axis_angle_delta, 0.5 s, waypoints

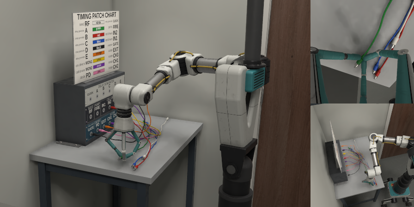R 468 42 -5, 1 0 -100, -100 -6 -1, 5, tips 0 -10 164, 5 6 165, -4 8 165. Base. Camera -414 1269 656, 50 -83 -26, -85 -52 2

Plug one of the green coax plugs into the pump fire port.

position: 5.2 -1.0 8.8; rotation: 0.26 -0.22 -0.94 16.1; gripper: 1.8; thumb: 0.0 2.0 -1.2; index: -2.1 -1.5 -1.7; middle: 2.0 -1.6 -1.8
base: 0.0 0.0 0.0
